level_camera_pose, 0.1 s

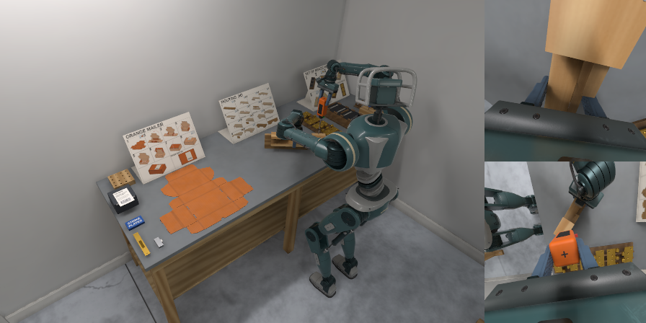R 460 926 1665, -15 98 -12, -65 -1 76, 42. L 312 1216 1661, 1 100 1, 8 -1 100, 58. Base. Camera 1278, -1 64 77, 100 2 0
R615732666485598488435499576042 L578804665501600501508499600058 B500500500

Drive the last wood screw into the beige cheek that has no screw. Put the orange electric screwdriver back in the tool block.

R615732666485598488435499576032 L578805665501600501508499600018
